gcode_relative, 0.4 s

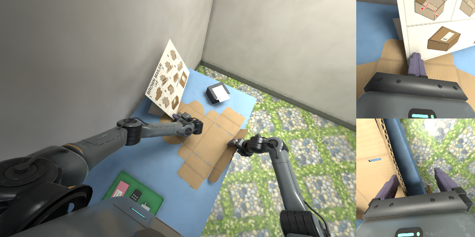R 509 -225 810, 3 10 -99, -17 -98 -10, 94. L 501 217 832, 19 80 -58, 97 -23 1, 0. Base. Camera 210 28 1673, 32 18 -93, 49 -87 0

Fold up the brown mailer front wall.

T1 G91 G1 X-2.1 Y-0.9 Z-0.2 A0.0 B-0.1 C-0.5 S94.0
T2 G91 G1 X0.0 Y0.0 Z0.0 A0.0 B0.0 C0.0 S0.2
